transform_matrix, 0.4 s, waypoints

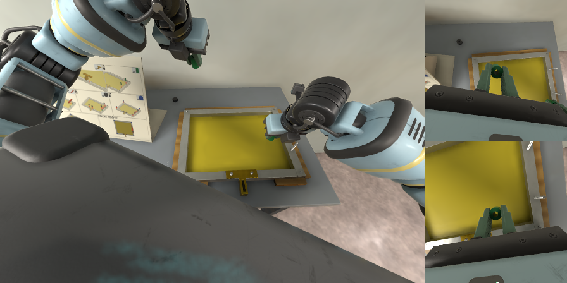R 493 -29 138, 33 16 -93, 46 -89 1, 19. L 515 257 307, 57 10 -81, 17 -99 -1, 19. Base. Head 25 55. Camera 153 29 507, 52 24 -82, 42 -91 0
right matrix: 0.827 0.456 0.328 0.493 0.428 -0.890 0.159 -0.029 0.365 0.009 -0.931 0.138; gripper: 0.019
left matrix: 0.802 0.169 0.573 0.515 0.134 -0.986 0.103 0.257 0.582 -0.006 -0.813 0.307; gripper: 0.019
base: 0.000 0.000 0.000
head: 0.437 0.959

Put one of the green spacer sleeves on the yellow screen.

right matrix: 0.827 0.456 0.330 0.492 0.428 -0.890 0.157 -0.028 0.365 0.012 -0.931 0.139; gripper: 0.000
left matrix: 0.800 0.168 0.576 0.513 0.134 -0.986 0.102 0.258 0.584 -0.004 -0.811 0.308; gripper: 0.000
base: 0.046 -0.040 -0.114
